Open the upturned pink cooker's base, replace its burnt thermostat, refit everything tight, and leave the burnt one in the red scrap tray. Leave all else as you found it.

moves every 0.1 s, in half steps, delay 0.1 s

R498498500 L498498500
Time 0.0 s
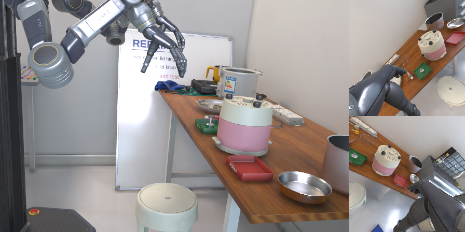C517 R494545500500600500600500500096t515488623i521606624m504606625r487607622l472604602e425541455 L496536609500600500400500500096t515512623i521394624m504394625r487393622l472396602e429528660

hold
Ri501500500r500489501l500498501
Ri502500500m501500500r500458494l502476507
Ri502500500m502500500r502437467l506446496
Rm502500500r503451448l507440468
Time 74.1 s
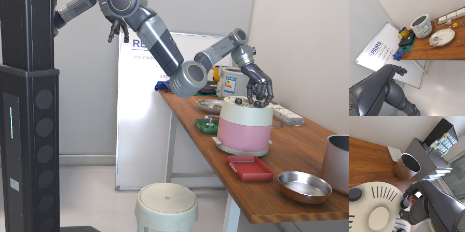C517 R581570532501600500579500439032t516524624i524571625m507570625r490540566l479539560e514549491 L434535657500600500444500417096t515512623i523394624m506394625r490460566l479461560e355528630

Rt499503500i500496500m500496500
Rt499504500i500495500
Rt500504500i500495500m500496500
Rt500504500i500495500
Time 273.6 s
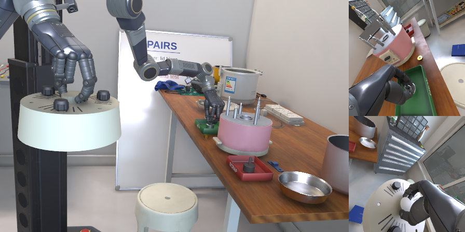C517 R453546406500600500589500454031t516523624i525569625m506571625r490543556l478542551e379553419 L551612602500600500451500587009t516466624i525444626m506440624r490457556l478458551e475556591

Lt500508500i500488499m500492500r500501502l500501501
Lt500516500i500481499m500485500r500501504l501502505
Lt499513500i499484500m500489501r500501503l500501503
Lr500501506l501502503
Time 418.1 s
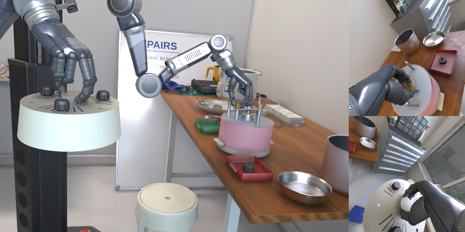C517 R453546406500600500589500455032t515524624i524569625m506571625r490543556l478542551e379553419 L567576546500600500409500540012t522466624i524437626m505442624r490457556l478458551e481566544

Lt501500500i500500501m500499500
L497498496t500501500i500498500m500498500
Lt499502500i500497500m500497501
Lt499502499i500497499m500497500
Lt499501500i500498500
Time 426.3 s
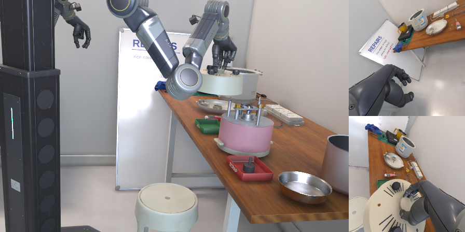C517 R549548560499600500554500584032t514524624i524569625m506571625r490543556l478542551e511551489 L393544642500600500440500420023t515472624i524434626m507434625r490460566l478461560e354561596

R597502461500516498500e519478489
R597502461500516498500
R593510461500514498500
R565540474500510498500
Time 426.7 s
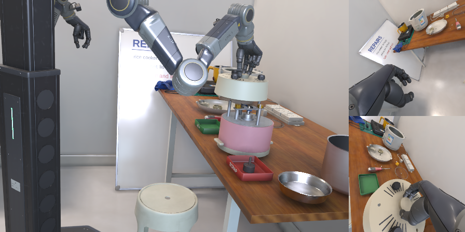C517 R571549551499600500563500577032t514524624i524569625m506571625r490543556l478542551e515546487 L393544642500600500440500420023t515472624i524434626m507434625r490460566l478461560e354561596

R530572487
R508574497500502500500
R498554500t504527492i498487497
R496532499
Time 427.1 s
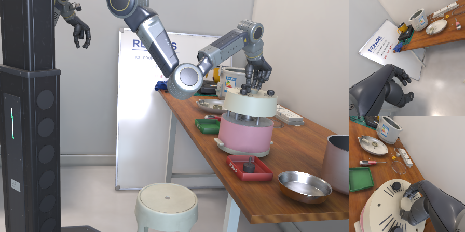C517 R578563549499600500566501575032t514524624i524569625m506571625r490543556l478542551e511550488 L393544642500600500440500420023t515472624i524434626m507434625r490460566l478461560e354561596

R496518499e489506496
R496506499500500498500
R498500500
hold
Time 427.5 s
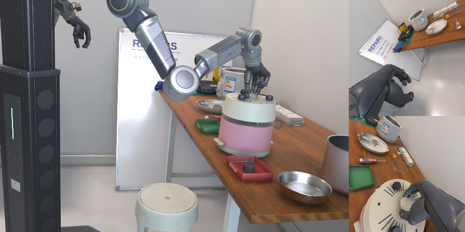C517 R578567549500600500566500575032t516524624i524570625m506571625r490543556l478542551e508552487 L393544642500600500440500420023t515472624i524434626m507434625r490460566l478461560e354561596

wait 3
Rt502527491
R496496499
hold
hold
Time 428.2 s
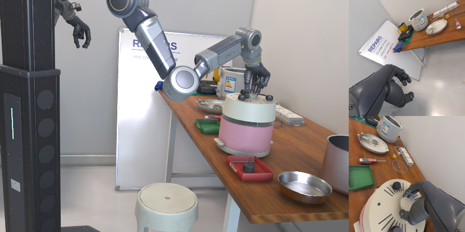C517 R578567549500600500566500575032t515524624i524570625m506571625r490543556l478542551e508552487 L393544642500600500440500420023t515472624i524434626m507434625r490460566l478461560e354561596

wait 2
R498498500500498500500
R496500499
R494502499502498500500
R496502499
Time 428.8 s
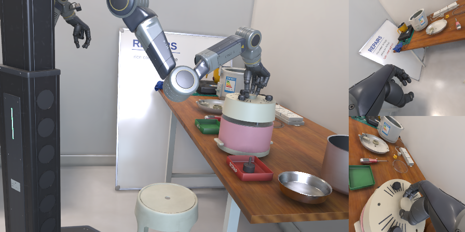C517 R578567549500600500565500576032t515524624i524570625m506571625r490543556l478542551e508552487 L393544642500600500440500420023t515472624i524434626m507434625r490460566l478461560e354561596

R498504498500498500500
R498506498
R498506500
R498504498
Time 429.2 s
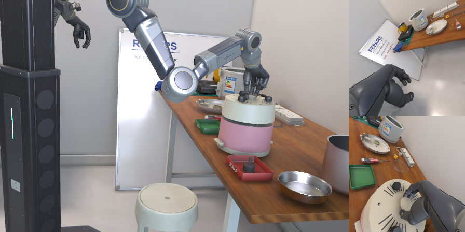C517 R578568549500600500564500576032t515524624i524569625m506571625r490543556l478542551e507553487 L393544642500600500440500420023t515472624i524434626m507434625r490460566l478461560e354561596

R496502499
hold
hold
hold
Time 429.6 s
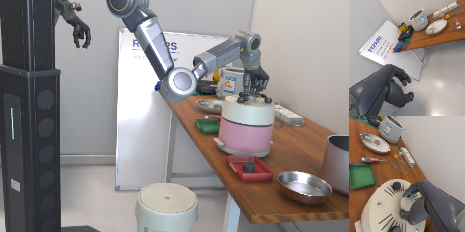C517 R577569549500600500565500576032t515524624i524570625m506571625r490543556l478542551e507553487 L393544642500600500440500420023t515472624i524434626m507434625r490460566l478461560e354561596

R498498498t501526492
R498502500
R498506500
R498508498
R498506498
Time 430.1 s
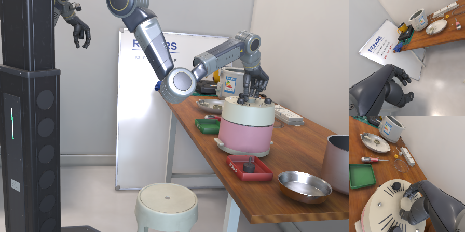C517 R577570549500600500565500576032t515524624i524569625m506571625r490543556l478542551e506553488 L393544642500600500440500420023t515472624i524434626m507434625r490460566l478461560e354561596

hold
R498502500
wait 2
R498504498t500514497i499494499m500493498
Rt500499500i500499500m500499500
Rt500499500i500501500m500501500
Rt500498500i500503500m500503500
Rt500497500i500504500m500504500
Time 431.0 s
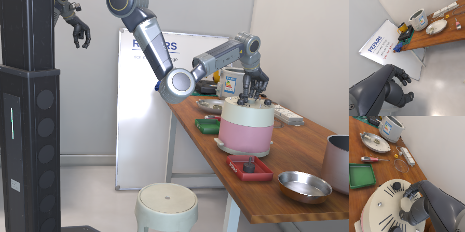C517 R578571549500600500565500576036t515521624i524571625m506573625r490543556l478542551e506554488 L393544643500600500440500420023t515472624i524434626m507434625r490460566l478461560e354561596

Rt500493500i500507500m500506500r500499502l500499501
Ri499507500m500506500r500497503l501497503
Rt501494500i499506500m500506500r500498506l501498505
Ri499504500r500499504
Ri500503500l500500502
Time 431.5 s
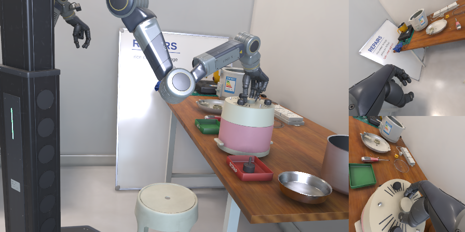C517 R577571549500600500564500576048t515516624i523578625m506579625r490540559l479539554e506554488 L393544642500600500440500420023t515472624i524434626m507434625r490460566l478461560e354561596

R498498498t500500501i500501500m500499500r500500505l500500504
R498490498t500508500i500497500m500497500r500500504
R498472502500498500500t501520497i500490499m500492499r500501500l500501500
R497452507500494500500t502530493i499485498m500487497r500500497l501500497
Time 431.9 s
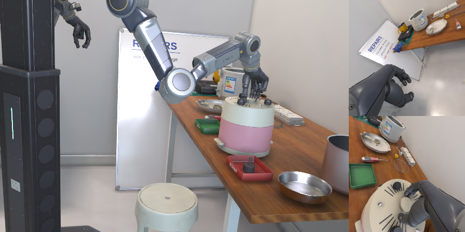C517 R577571549500600500564500576048t515516625i523579625m506580625r490540565l479539559e506554488 L393544643500600500440500420023t515472624i524434626m507434625r490460566l478461560e354561596

R490454528500476500500t500493500i500502500m500500501r500499501l500500501
R483474561500450500500t499483503r500500502l500500502
R482492570500444500500r500500502l500500502
R486496553502458500500m500502500r500500501e531476515
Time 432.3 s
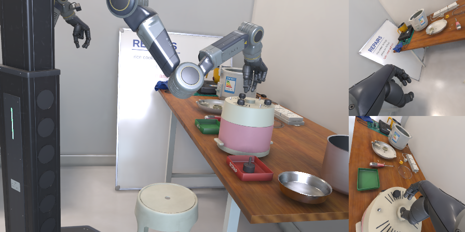C517 R576563556500600500548500588036t516523624i523574625m506575625r490540565l478539559e513548489 L393544642500600500440500420023t515472624i524434626m507434625r490460566l478461560e354561596

R490498528502476500500
R495498507500490500500
hold
R498500498
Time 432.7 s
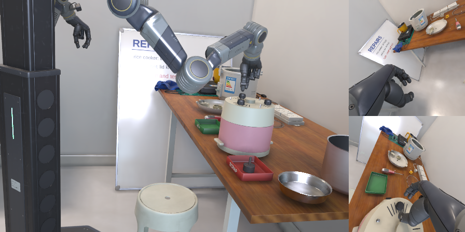C517 R574563564500600500528500596045t515517625i523577625m506577625r490540566l478539559e518545492 L393544643500600500440500420023t515472624i524434626m507434625r490460566l478461560e354561596

hold
hold
hold
hold
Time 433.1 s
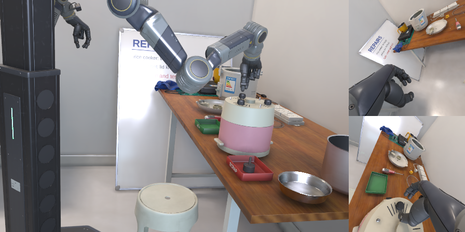C517 R574563564500600500528500596045t515517625i523577625m506577625r490540566l478539559e518545492 L393544643500600500440500420023t515472624i524434626m507434625r490460566l478461560e354561596

R498502498t500506500i500496500m500495500
R498508498
R497520496i500496500m500496500
R497530496t500505499i500499500
R498528498t501513497i500495499m500495498r500500498l500500498
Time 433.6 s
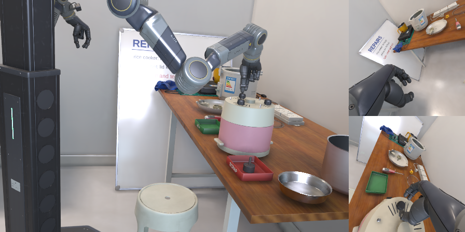C517 R574565564500600500528500596036t515522625i523573625m506572625r490540566l478539559e517546492 L393544642500600500440500420023t515472624i524434626m507434625r490460566l478461560e354561596

R498520498t500499500i500499500m500499500r500500501l500500501
R498512498r500500501
R498508498
hold
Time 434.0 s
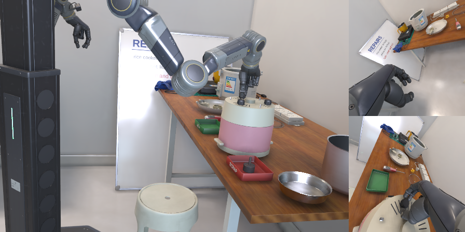C517 R574570563500600500528500596031t515525624i523571625m506570625r490540566l478539560e515548492 L393544642500600500440500420023t515472624i524434626m507434625r490460566l478461560e354561596

hold
hold
Rt500506500i500493500m500495500
Ri500491500
Ri500496500m500495500
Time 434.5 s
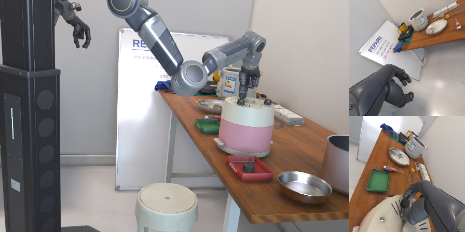C517 R574571563500600500528500596028t515525625i523568625m506568625r490540566l478539560e515548492 L393544642500600500440500420023t515472624i524434626m507434625r490460566l478461560e354561596

Rt500505500i500497500m500495500
Rt500505499m500498499l501500499
Rt501511497i500495499m500495498r500500497l501500497
Rt501517494i499493497m500492496
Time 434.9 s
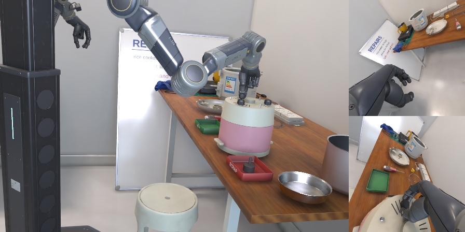C517 R574571563500600500528500596020t515529625i523564625m506565625r490540566l479539559e515548492 L393544642500600500440500420023t515472624i524434626m507434625r490460566l478461560e354561596

Ri499492497r500500497l501500497
R498496500t501517495i499491498m500490497r500500497l501500497
R498488500t500511497i499495499m500493498r500500497
R502476498502498500500r500500497l500500498
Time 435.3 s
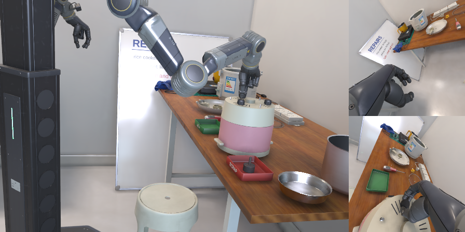C517 R574570563500600500528500596018t516531624i524563625m506565625r490540562l479539555e515548492 L393544642500600500440500420023t515472624i524434626m507434625r490460566l478461560e354561596

R504462497502496500500r500500497l500500498
R521464495500482500500l500500498
R551478492498460500500
R569492491500448500500t500512496i499494498r499501498l500501499
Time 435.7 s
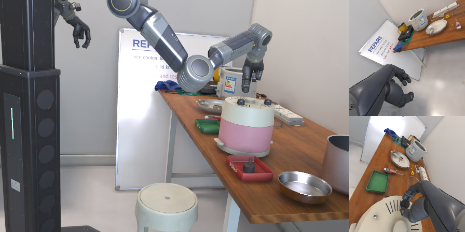C517 R577564563500600500518500598019t516530624i523563625m506565625r491540558l479539553e519544493 L393544642500600500440500420023t515472624i524434626m507434625r490460566l478461560e354561596

R566504492502450500500t500514496i499493498m499492497l500501499
R551514492502460498500t501516495m499491496
R527514494500478498500t501517495i499492498r500502499l500501499
R505510495
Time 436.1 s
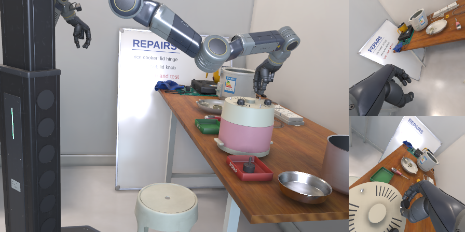C517 R591565562500600500485499599018t515530624i523562625m506564625r490541557l479540552e531529502 L394544643500600500440500420023t515472624i524434626m507434625r490460566l478461560e354561596

R497506496t501514496i499494498m500492497l500501499
Rt500511497i499495499m500494498r500501499
hold
hold
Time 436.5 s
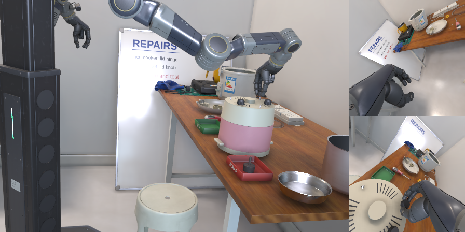C517 R591567561500600500484500599018t515530624i523563625m506564625r490543556l478542551e531528503 L393544642500600500440500420023t515472624i524434626m507434625r490460566l478461560e354561596

R498500498
hold
R498498498
hold
hold
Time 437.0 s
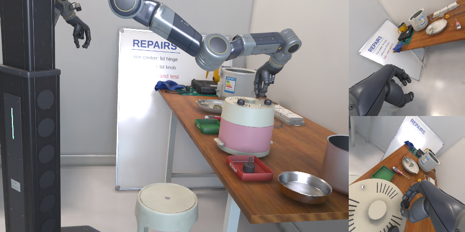C517 R591567561500600500484500599018t515530624i523562625m506564625r490543556l478542551e531528503 L393544642500600500440500420023t515472624i524434626m507434625r490460566l478461560e354561596

hold
R496500501
R496502501502498500500
R494504501
R496504499
R498506498
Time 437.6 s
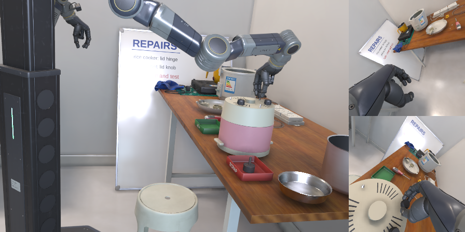C517 R591568562500600501483499599018t515530624i523562625m506564625r490543556l478542551e531528503 L393544642500600500440500420023t515472624i524434626m507434625r490460566l478461560e354561596

hold
R496502499
hold
hold
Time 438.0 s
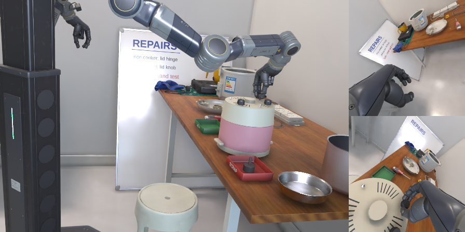C517 R591569562500600501483499599018t515530624i523562625m506564625r490543556l478542551e531529503 L393544642500600500440500420023t515472624i524434626m507434625r490460566l478461560e354561596

R498498498
hold
hold
R498502498
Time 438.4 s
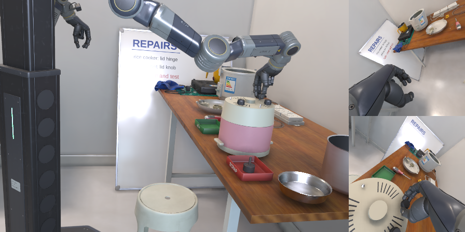C517 R591569562500600501483499599018t515530624i523562625m506565625r490543556l478542551e531529503 L393544642500600500440500420023t515472624i524434626m507434625r490460566l478461560e354561596

R498504498
R498504498
R498502498
R498502498
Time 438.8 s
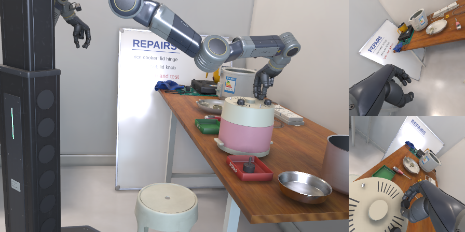C517 R591570562500600501483499599018t515530624i523562625m506565625r490543556l478542551e531529503 L393544642500600500440500420023t515472624i524434626m507434625r490460566l478461560e354561596

Rt500512497i499494498m500492497
Rt500511497m500493497
Rt501513497i499493498m500492497
Rt501516495i499492497m500491496
Rm500490496
R498498498498504500500
R498498498498524500500t501516495
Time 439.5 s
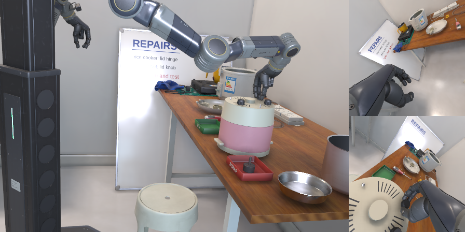C517 R591570562500600501484499599018t515531624i523562625m506565625r490543556l478542551e531529503 L393544642500600500440500420023t515472624i524434626m507434625r490460566l478461560e354561596

R498498498500548500500t501513496i499494498m500492497e476536463
R498498498500574498500t501512497
R498500498500594500500t501514496i499493498m500491497
R498500498502604500500t501516495i499492497m500490496
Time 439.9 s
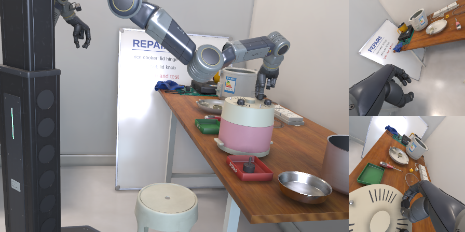C517 R591570562500600499526501597018t515531624i524562625m506565625r490543556l478542551e526536497 L393544642500600500440500420023t515472624i524434626m507434625r490460566l478461560e354561596

R498498498500606500500
R498498498500604500500
R500500500500604500500
R500498498498608500500e505504546
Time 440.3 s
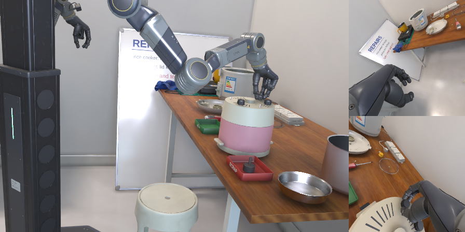C517 R591570562500600501586500551018t515531624i524562625m506565625r490543556l478542551e517546495 L393544643500600500440500420023t515472624i524434626m507434625r490460566l478461560e354561596

R500498498498610500500
R500498498498610500500
R500498498498610500500t501512496i498493498m500492497e529468583
R499498496500612498500t501511497i498494498
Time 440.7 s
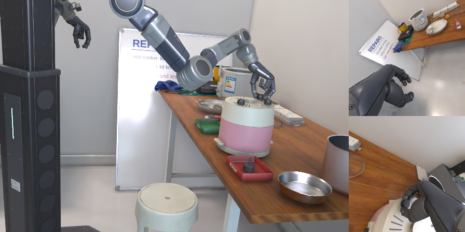C517 R591570562499600501596501471018t515531624i524562625m506565625r490543556l478542551e520546508 L393544643500600500440500420023t515472624i524434626m507434625r490460566l478461560e354561596

R499498496500610498500m500493498
R499496496500594500500i499495499
R497496496498574500500t500512497
R497498496500546500500t500513496i499494498
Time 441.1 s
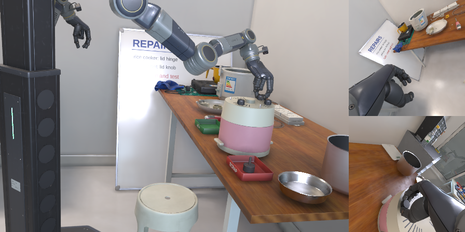C517 R592570562500600501550500414018t516530624i523562625m506564625r490543556l478542551e524536527 L393544643500600500440500420023t515472624i524434626m507434625r490460566l478461560e354561596

R497498496500518500500t500515496i499493498m500492497
Rt500517495i499492498m500491497
hold
Rt500516496i499493498m499492497
R496498499500496500500t500507498i499497499m500497498
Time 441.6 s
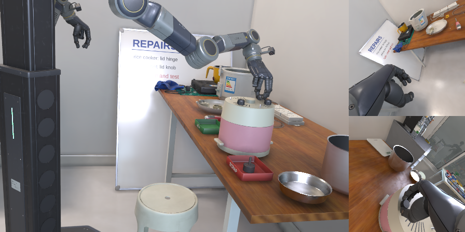C517 R592570562500600500538500407018t516530624i524561625m507564625r490543556l478542551e525531533 L393544642500600500440500420023t515472624i524434626m507434625r490460566l478461560e354561596

R494498499500492500500t500499500i500501500m500501500
R494496499500478500500t500498500i500502500m500502500
R494496499500462500500t499497500i500503500m500503500e498524462
R496494499502436500500t499496500i500503500m500503500
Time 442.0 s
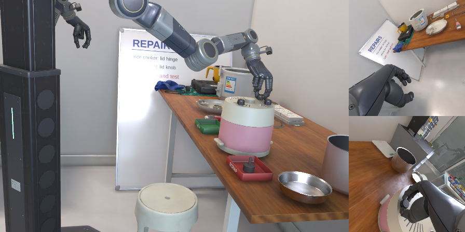C517 R591570562500600500544500410022t516528624i524564625m507566625r490543556l478542551e525533531 L393544642500600500440500420023t515472624i524434626m507434625r490460566l478461560e354561596

R498494498502408500500t499496500i500505500m500504500r500498502l500499501
R497496496500394500500r500498506l501498505
R497498496500392500500r500499505l500499504e474538411
R498498498500390500500r500500503l501498504
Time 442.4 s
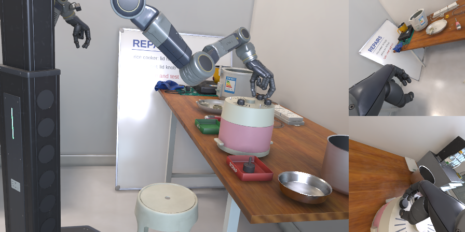C517 R591569562500600500593500462031t515524624i524569625m507570625r490541560l479540554e522543515 L393544642500600500440500420023t515472624i524434626m507434625r490460566l478461560e354561596

R498498498500390500500r500501504l500499504
R498500498502392500500l501500504e488506437
R499498496502394500500r500500502
R501498496502396500500r500500502
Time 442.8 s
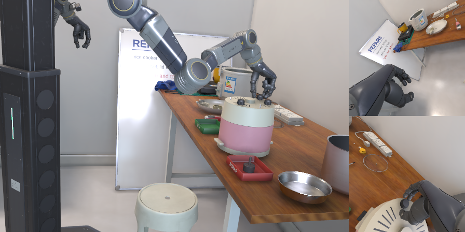C517 R590569562500600500591500542032t515524624i524570625m507570625r490541564l479539559e517547499 L393544642500600500440500420023t515472624i524434626m507434625r490460566l478461560e354561596

R502498498502396500500r500499501l500500501
R502498498502396500500r500499501
R502498498500396502500r500499501
R500500500502404500500
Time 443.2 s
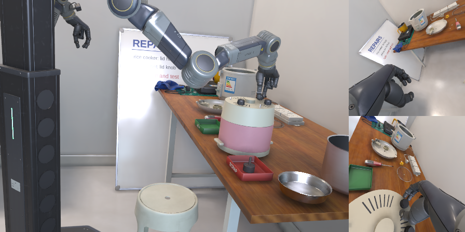C517 R591569561500600499535500594032t515523624i524570625m507570625r490540566l479539560e522541494 L393544642500600500440500420023t515472624i524434626m507434625r490460566l478461560e354561596

R500502500502420500500
R498502498502446500500
R496498499502474500500
hold
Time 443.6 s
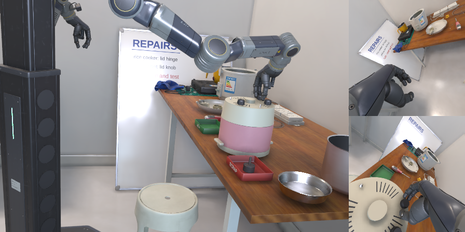C517 R591570562500600501485499599032t515523624i524570625m507570625r490540566l479539560e531529503 L393544643500600500440500420023t515472624i524434626m507434625r490460566l478461560e354561596

R498498498
hold
Rt500505500i500495500m500495500
hold
Rt500505500i500494500m500495500
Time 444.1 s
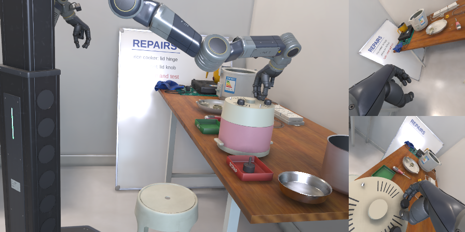C517 R591570561500600501484499599031t515524624i524570625m507570625r490540566l479539560e531528503 L393544642500600500440500420023t515472624i524434626m507434625r490460566l478461560e354561596

Rt500501500i499499500m500499500
Rt500504499i499497499m500498499r500500499l500500499
Rt501511497i499494498m500495498r500500497l500500497
Rt502517494i499491497m499492496
Rm499492497r500500497l501500497
